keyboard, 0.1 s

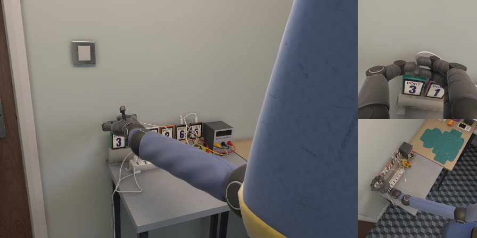R -240 423 1211, -41 15 90, 90 -10 43, 1, tips 0 -13 158, 15 8 158, -15 14 161. Base. Camera 602, 1 31 95, 100 -4 0

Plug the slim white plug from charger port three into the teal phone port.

> f1 k2 j1 x1
